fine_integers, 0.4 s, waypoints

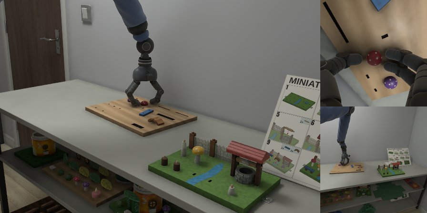R 688 -642 21, -1 -1 -100, -70 72 0, 45, tips 0 -35 158, 15 33 160, -15 33 160. Base. Camera -589 -1389 475, 85 44 -30, 47 -88 2
68828,-64190,2055,11767,-29051,46,4546,0,-3472,15846,1517,3308,16028,-1517,3340,16034,0,0,0

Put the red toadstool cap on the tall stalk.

68789,-64172,2014,11774,-29056,53,3661,0,-3052,15846,1517,2808,16028,-1517,2840,16034,-5,-2,0
